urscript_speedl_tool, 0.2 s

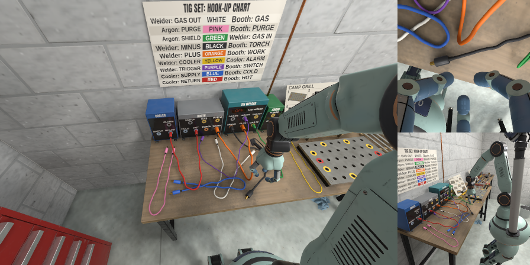R 269 553 293, 7 100 -5, 100 -7 -3, 31, tips 0 -24 146, 20 12 146, -21 11 146. Base. Head -8 46. Camera 685, 0 72 69, 100 0 0

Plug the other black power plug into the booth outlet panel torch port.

speedl(in_tool([-0.007, -0.010, 0.014, -0.05, 0.09, -2.01]), a=5)
rq_move(199)
set_thumb([0.000, 0.000, 0.000])
set_index([0.000, 0.000, 0.000])
set_middle([0.000, 0.000, 0.000])
set_base([0.000, 0.000, 0.00])
set_head([0.00, 0.00])
